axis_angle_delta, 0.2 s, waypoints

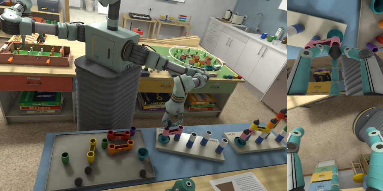R 164 -587 249, 0 0 -100, 0 100 0, 142, tips 0 -82 147, 71 41 147, -71 41 147. L 171 521 159, 0 1 -100, 92 -38 0, 25, tips 0 21 146, 18 -11 146, -17 -10 146. Base. Camera 906 669 777, -76 -33 -55, -50 85 17

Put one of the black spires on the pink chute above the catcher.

right position: 0.0 0.0 0.0; rotation: 0.97 0.26 0.01 0.1
left position: 0.0 -0.1 0.0; gripper: 1.0; thumb: 0.0 -2.1 -1.1; index: -2.5 1.5 -1.7; middle: 2.4 1.6 -1.5
base: 0.0 0.0 0.0
